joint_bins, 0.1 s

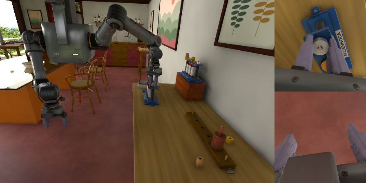R joints 21 -10 -40 84 21 -108 20, 461 43 784, 0 0 -100, 0 -100 0, 94. L joints 118 19 100 115 61 16 -78, 205 623 956, 0 0 -100, -54 -84 0, 26. Torso joints 375. Base. Camera 1138 466 1303, -92 4 -40, 3 100 4

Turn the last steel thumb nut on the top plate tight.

128 128 128 128 128 128 128 255 125 128 126 128 132 127 89 44 128 128 128 128
